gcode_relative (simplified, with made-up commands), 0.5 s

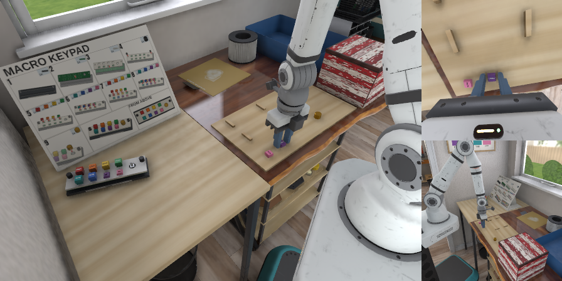R 309 -214 24, 1 0 -100, -50 -86 0, 28. Base. Camera 202 366 577, 37 -61 -70, -87 -49 -4

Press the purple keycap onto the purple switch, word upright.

G91 G1 X0.1 Y0.0 Z-0.5 A0.0 B0.0 C0.0 S0.0
